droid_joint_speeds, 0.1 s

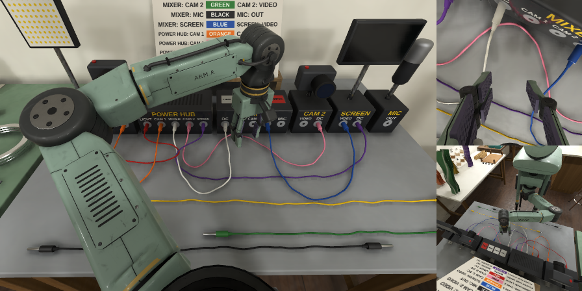R joints -46 103 77 110 -104 -97 -91, 678 -80 910, 5 1 -100, 42 -91 1, 50. Torso joints 591. Base. Head 0 46. Camera 237 0 1322, 70 0 -72, 0 -100 0

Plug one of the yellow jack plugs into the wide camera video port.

[-0.65, 0.03, -0.16, 0.40, -0.16, -0.01, -0.46, 0.58, -0.018, 0.000, 0.000, 0.00, 0.00, 0.00]
